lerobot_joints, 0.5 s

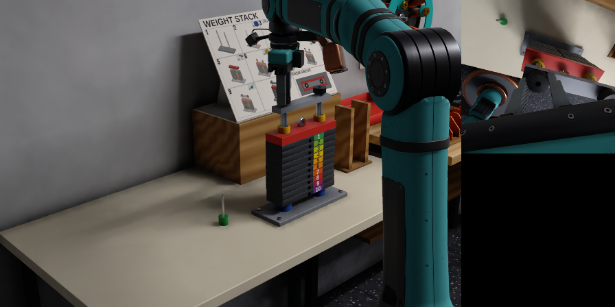R joints 22 2 88 0 89 125, 639 -231 303, 0 -1 -100, 54 -84 1, 32. Camera -451 761 719, 74 -57 -35, -61 -79 -3
{"j1.pos": 21.7, "j2.pos": 2.3, "j3.pos": 88.5, "j4.pos": -0.2, "j5.pos": 88.8, "j6.pos": 125.4, "grip.pos": 30}

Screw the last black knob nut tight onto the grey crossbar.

{"j1.pos": 21.6, "j2.pos": 2.4, "j3.pos": 88.5, "j4.pos": -0.2, "j5.pos": 88.8, "j6.pos": 137.3, "grip.pos": 25}
